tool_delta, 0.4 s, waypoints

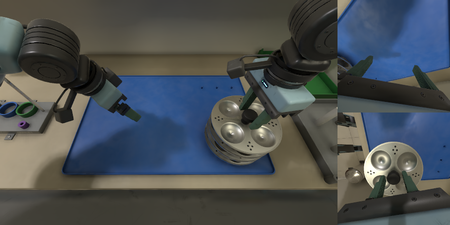R 195 295 194, -1 100 0, -16 0 99, 45. L -129 333 255, 24 94 24, -71 0 70, 110. Base. Head 0 56. Camera 443, 0 83 56, 100 0 0

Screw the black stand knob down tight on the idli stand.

R500500498500500410500 L500500500 B500500500
